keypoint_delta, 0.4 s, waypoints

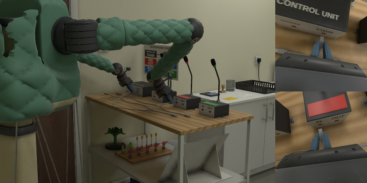R 202 482 2173, 51 78 35, 57 -1 -82, 14. L -39 483 2531, 51 79 34, 56 -1 -83, 14. Base. Camera 529, 0 19 98, 100 0 0

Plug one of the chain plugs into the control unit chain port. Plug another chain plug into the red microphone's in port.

R502502501508501489492501511 L501503500493500513508499490 B500500500
